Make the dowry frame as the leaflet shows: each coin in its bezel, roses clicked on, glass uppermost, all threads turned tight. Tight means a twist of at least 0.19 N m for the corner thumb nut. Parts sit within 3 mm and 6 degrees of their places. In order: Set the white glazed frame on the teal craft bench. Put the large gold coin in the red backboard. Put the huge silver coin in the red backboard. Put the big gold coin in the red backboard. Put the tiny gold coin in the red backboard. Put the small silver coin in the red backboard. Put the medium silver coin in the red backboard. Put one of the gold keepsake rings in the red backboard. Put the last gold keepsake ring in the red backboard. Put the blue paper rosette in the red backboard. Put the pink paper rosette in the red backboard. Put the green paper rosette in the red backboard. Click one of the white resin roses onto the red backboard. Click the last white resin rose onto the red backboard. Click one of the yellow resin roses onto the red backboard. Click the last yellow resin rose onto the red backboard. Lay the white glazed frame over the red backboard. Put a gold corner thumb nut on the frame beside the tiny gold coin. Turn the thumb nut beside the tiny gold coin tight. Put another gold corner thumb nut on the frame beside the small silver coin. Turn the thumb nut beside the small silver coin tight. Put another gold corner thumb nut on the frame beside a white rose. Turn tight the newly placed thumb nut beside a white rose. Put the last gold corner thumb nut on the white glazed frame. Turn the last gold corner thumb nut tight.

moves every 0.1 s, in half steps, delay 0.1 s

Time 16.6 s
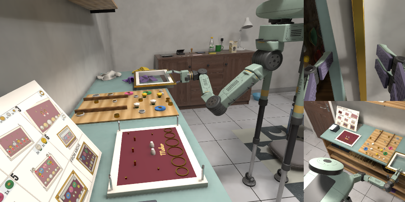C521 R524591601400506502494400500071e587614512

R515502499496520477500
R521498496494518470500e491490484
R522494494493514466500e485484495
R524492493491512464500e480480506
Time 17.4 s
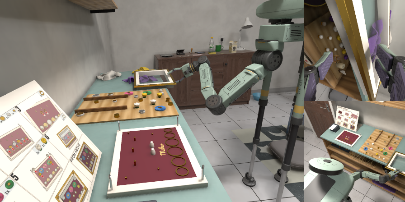C521 R532588600417548527454412515072e583608508

R501456496487510471500
R496458491488512469500
R495462483488512469534e462436505
R493460466491510476500e464428475
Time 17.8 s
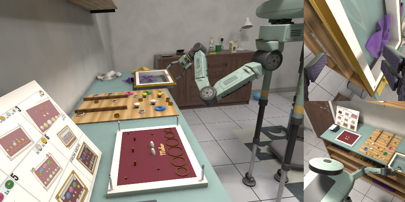C521 R533579599433569528437427527094e574597514

R490460449493506482500e470426445
R487466424496500487500e484432417
R484472405498494489500e497432393
R484480395498490487500e508432387
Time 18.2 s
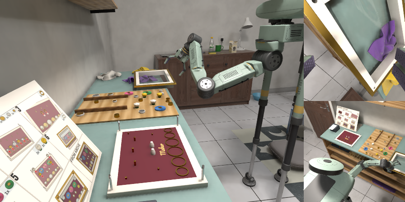C521 R531571587445579526428439534120e568582503

R485484391497488483500e518430391
R484482387496486479500e525422395
R485482389496486479500e534416401
R485484391496486481500e543416407
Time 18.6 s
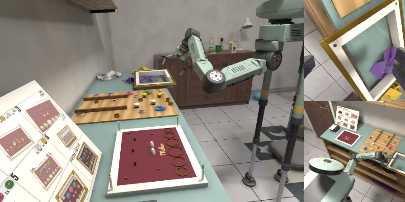C521 R527567564452585520419448528120e572566479

R485484393498484481500e550414414
R483482389498484481500
R483482389496486481500e558424434
R483484389496486479500e560408443
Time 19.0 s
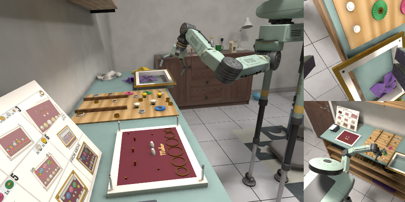C521 R524563540463592513410461520120e581551461

R485480389496484481500e551430459
R487482391498484481500e545446470
R483484389496484481500e539452477
R485482391496484481500e533446488
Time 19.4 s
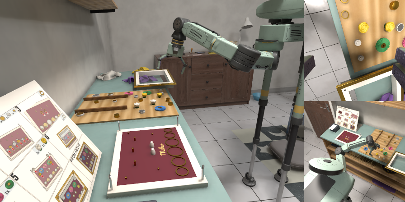C521 R521560516476597507404475510120e593535451

R485482391496484481500e525454495
R485482389495484483500e515470499
R485484391495486483500e501484504
R485484393495488485500e496486507
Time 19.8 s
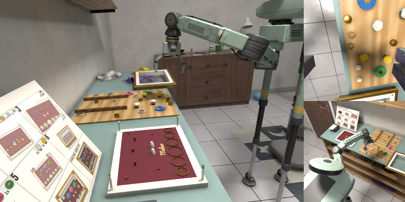C521 R518556493489599503401489499120e598526449

R485484399496490487500e492486511
R488486416496492491500e494490509
R489490435497496495500e496494507
R493494456
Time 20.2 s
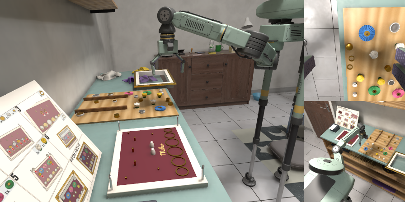C521 R515553473499600501400499492120e597523451

R495498473
R496498487
hold
R500500500
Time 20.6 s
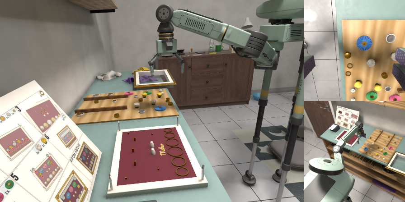C521 R513551464500600501400500491120e597523452

hold
B501500500
B506500500
B516500500
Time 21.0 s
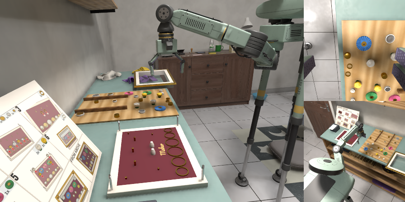C521 R513551464500600500400500491120e597523452

B528500500
B539501500
B549501500
B556500500
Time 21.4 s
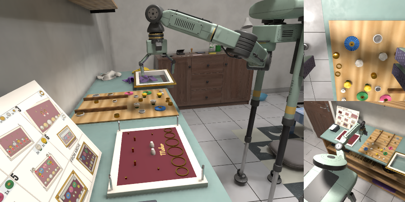C521 R500551463499600500400499491120e586523450

B560500500
B565500500
B566500500
B565500501
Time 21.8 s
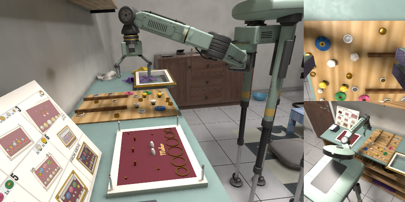C521 R473551460500600500400500491120e561523448

B562500501
B557501500
B550501500
B541500500
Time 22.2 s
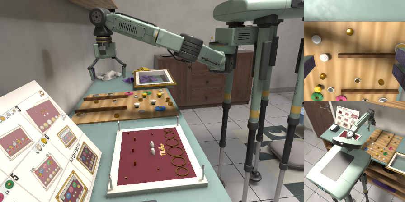C521 R447552457500600500400500491120e533523445

B532500500
B521500500
B510500500
hold
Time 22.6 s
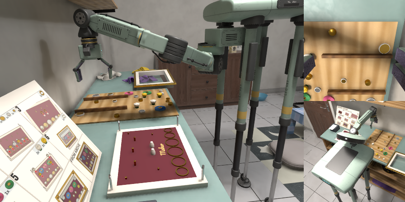C521 R435552456500600500400500491120e519523443

hold
R489506504500498500460 B501500500
R474518509500496500460
R454532515500492502460
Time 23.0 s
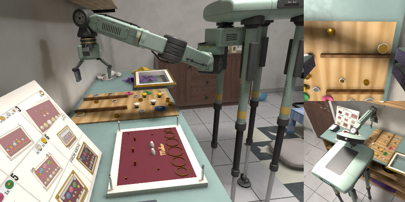C521 R434552456500600500400500490119e518523444

R441540521499486506460
R430550525499480506460
R422556525499480506460
R425560526501482506461e454522548
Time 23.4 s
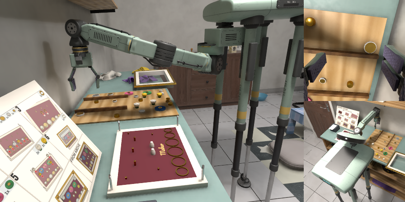C521 R420562461497600500402497478087e509527450

R441560521499488506500
R458558514499494504500
R474556507
R487542502
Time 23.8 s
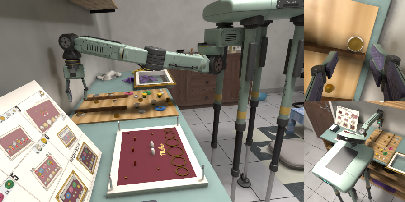C521 R408574465495600500404495471052e500533460

R498526502
R500512502
hold
hold
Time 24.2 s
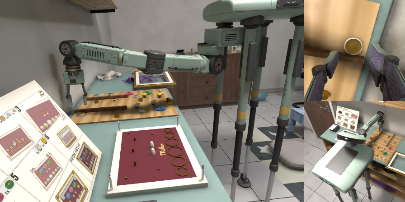C521 R407580465494600500404495471052e499536459

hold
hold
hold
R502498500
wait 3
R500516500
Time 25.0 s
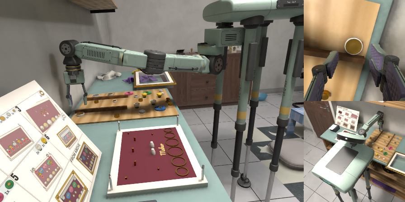C521 R408579465494600500404494471052e499536459

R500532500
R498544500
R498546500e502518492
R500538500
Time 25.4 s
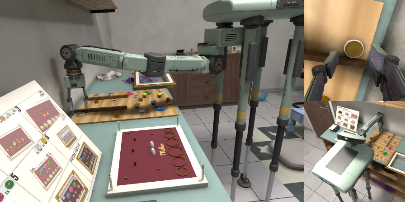C521 R408584465495600500404495471052e500540458

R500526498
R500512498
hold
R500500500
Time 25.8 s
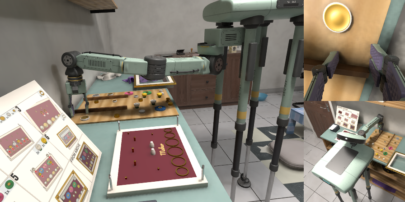C521 R407591465494600500404495471052e500542457

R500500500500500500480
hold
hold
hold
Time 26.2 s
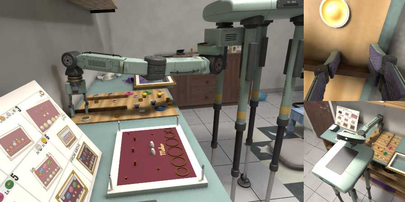C521 R407591465494600500404495471049e500542457

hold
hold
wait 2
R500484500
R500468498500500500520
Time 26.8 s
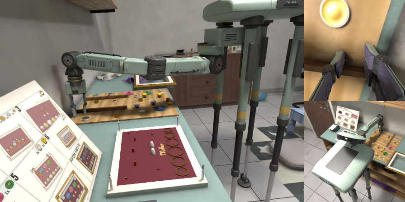C521 R407591465494600500404495471032e500542457

R508458491
R514460482500502500500
R516470479498514498500
R514484482498526498500
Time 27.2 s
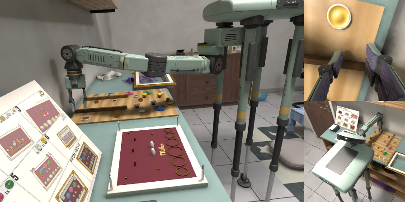C521 R409583463494600500404494472043e501539456

R511492486500534498500
R511496486500536498500e508492491
R511498488498536498500
R510496490498536498500
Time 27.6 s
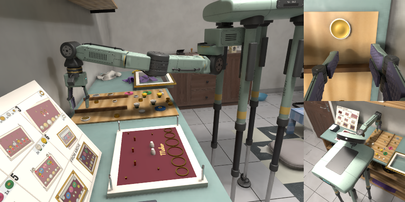C521 R412581459496600500400496495052e503537454

R510498490498536498500
R511500488498536498500
R511500486498536498500
R511498486500536498500
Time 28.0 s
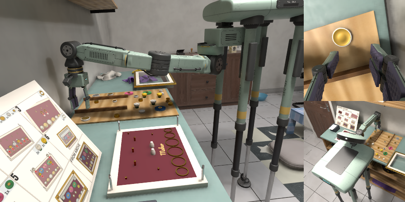C521 R414580457497600500403497522052e504537452

R511500488500536498500
R511500488498534498500
R511500486498530498500e507492493
R511500486500522498500
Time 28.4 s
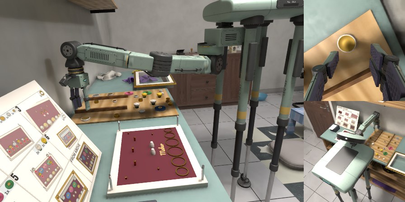C521 R416580454499600500412499548052e505538451

R508500491500512498500
R502500498
hold
hold
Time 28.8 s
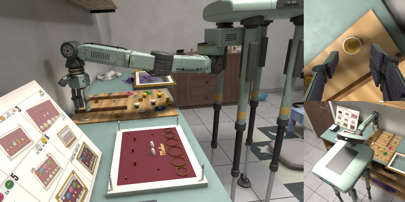C521 R418580452500600500418500557052e506537450

R503512496500510502500
R504528493500518502500
R502540492500514500500
R501542494500506500500
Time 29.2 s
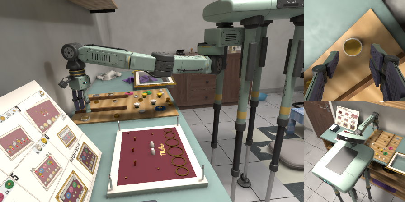C521 R418583452499600500422500562052e507538448

R501538496
R500526498
hold
R500504500
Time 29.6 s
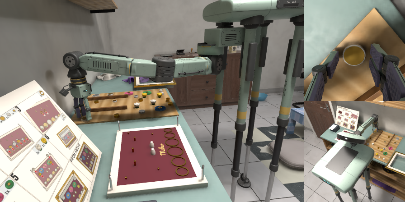C521 R418591451499600500424500565052e508543447

hold
R500500500500500500480
hold
hold
hold
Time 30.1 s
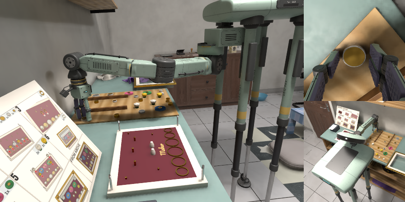C521 R418591451499600500424500565048e508543447

hold
hold
hold
R500500500500500500494
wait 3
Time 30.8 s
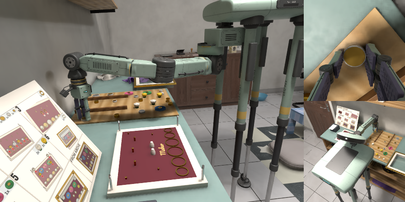C521 R418591451499600500424500565037e508543447

hold
R500486500
R502468500
R504442501e499466506
R512424502e505454503
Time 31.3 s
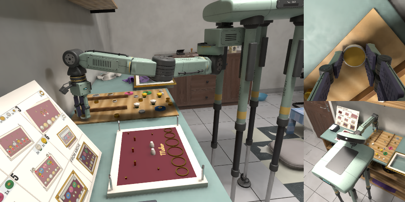C521 R419588451499600500424500565037e508542447

R538422504
R566432505
R589456506500500498500e577470444
R600482510e589468442
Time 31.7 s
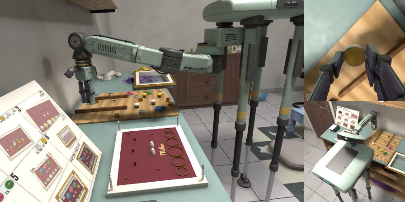C521 R429571452498600499424499565037e514533443

R608496510e595482444
R609502506e592498449
R609502495e595504454
R608500481e600500461
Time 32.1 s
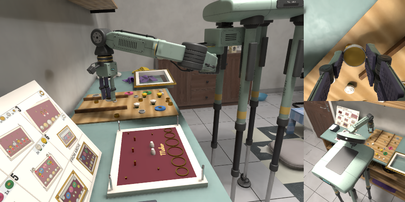C521 R452570453499600499424500565037e535529431

R598500459502490498500e603478474
R588502440502478498500e600478481
R578502426500470498500e591488486
R569500422500466498500e580498489
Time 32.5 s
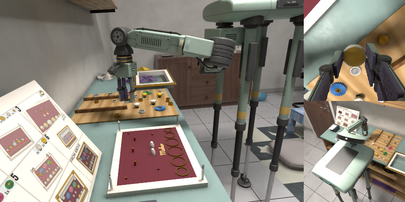C521 R472570443499600499417499556037e557526424

R565500419500462498500e573500494
R566500417500462498500e572500498
R566500417500462500500e567500501
R565500419500462500500e565502503
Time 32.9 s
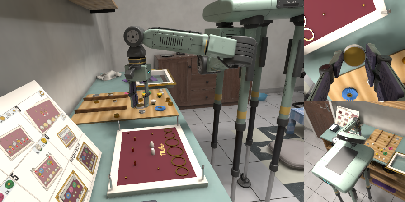C521 R486570426500600500405500532037e573526422

R565500421500464500500e560504504
R565502421500464500500e554502507
R565504419498466498500e549502508
R563508419498468498500e542506506
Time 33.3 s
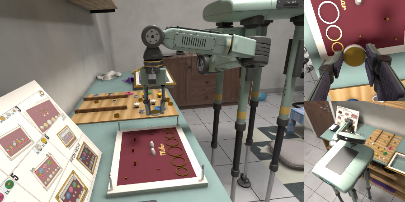C521 R501570408499600500400499504037e587527423

R557526428500478500500e540516504
R548548442500490500500e533528500
R530558463e523532498
R511558484e513524498
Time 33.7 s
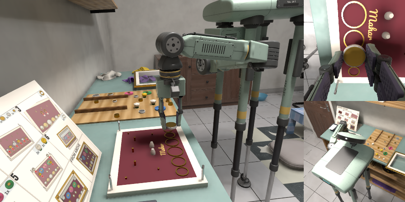C521 R512577394500600500400500490037e595530424

R503542496e508516500
R500528500
R500512500
hold
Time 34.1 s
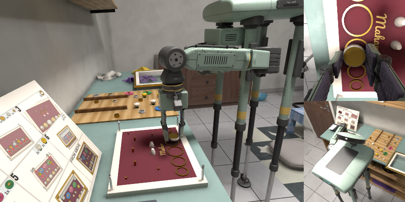C521 R513586393500600500400500491037e597535424

hold
R495500497
R491502494
R495506497
R498508500
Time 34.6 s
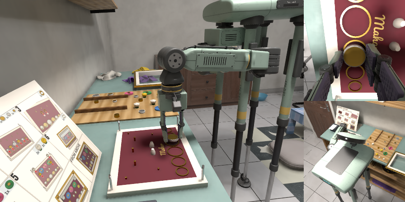C521 R512586392500600500400500491037e596535423

R500508500
R500510500
R500510500
R500508500
